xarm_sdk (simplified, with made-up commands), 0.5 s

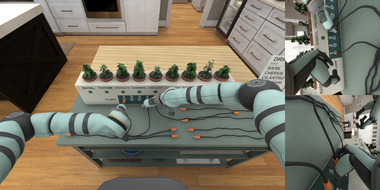R 549 -30 820, 53 6 -84, -12 99 0, 0, tips 17 36 90, 16 44 91, 5 38 52. L 444 134 896, 29 57 -77, -89 45 0, 8, tips 14 -25 90, 15 -54 91, 5 -37 62. Base. Head 0 45. Camera 118 0 1411, 65 0 -76, 0 -100 0
right.set_servo_cartesian([549.5, -30.4, 820.4, -179.8, 32.5, -172.8])
right.set_gripper_position(0)
right.move_thumb(16.7, 36.3, 89.6)
right.move_index(16.4, 44.1, 91.3)
right.move_middle(5.2, 38.1, 52.0)
left.set_servo_cartesian([443.8, 133.5, 896.5, 179.9, 39.9, -116.6])
left.set_gripper_position(83)
left.move_thumb(14.3, -24.9, 90.0)
left.move_index(15.0, -53.8, 91.4)
left.move_middle(5.4, -36.8, 61.9)
base.move(0.0, 0.0, 0.0)
head.move(0.0, 44.6)

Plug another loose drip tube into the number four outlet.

right.set_servo_cartesian([518.4, -46.5, 844.4, -178.9, 33.3, -184.9])
right.move_thumb(17.6, 50.8, 80.1)
right.move_index(19.4, 30.1, 80.8)
right.move_middle(5.2, 38.1, 52.3)
left.set_servo_cartesian([443.6, 133.4, 896.7, 179.9, 39.9, -116.6])
left.move_thumb(14.3, -24.8, 90.0)
left.move_index(15.0, -53.0, 91.4)
left.move_middle(5.4, -36.9, 61.9)
base.move(0.1, 0.0, 0.0)
